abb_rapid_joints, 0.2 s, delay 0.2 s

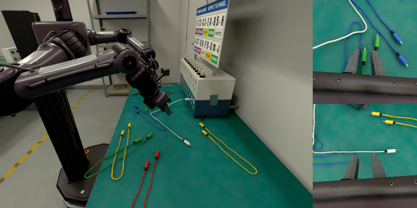R joints 117 118 -110 126 -65 -2 80, 402 -420 139, 54 18 -82, 31 -95 0, 24. L joints 92 12 -111 87 -40 23 60, 431 -128 57, -22 -53 -82, -93 38 0, 23. Torso joints 637. Base. Camera 189 -916 449, 29 84 -46, 94 -34 -2
T_ROB_R: MoveAbsJ [116.5,117.5,-110.2,125.9,-65.1,-2.3,80.1], vmax, fine, tool0;
T_ROB_R: g_MoveTo 24.3;
T_ROB_L: MoveAbsJ [92.3,12.5,-110.9,87.5,-39.8,22.8,59.7], vmax, fine, tool0;
T_ROB_L: g_MoveTo 23.5;
Set_torso [636.8];
Set_base [0.0,0.0,0.0];

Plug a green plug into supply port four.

T_ROB_L: MoveAbsJ [89.9,11.0,-112.5,84.7,-38.8,22.9,57.0], vmax, fine, tool0;
Set_base [-0.1,0.0,0.0];
